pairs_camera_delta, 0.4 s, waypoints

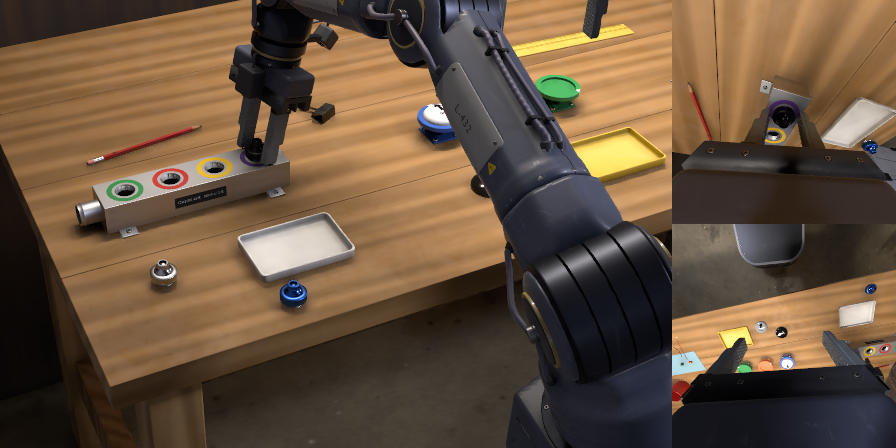R 228 -210 1231, -2 79 61, -94 19 -27, 110. L -102 -102 1460, -22 86 45, 65 48 -60, 41. Camera 876, 2 -79 -61

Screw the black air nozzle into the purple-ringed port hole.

R: position x=+0 y=+0 z=+0 | L: position x=+0 y=+0 z=+0 rotation rx=+0.4 ry=-11.7 rz=-9.0
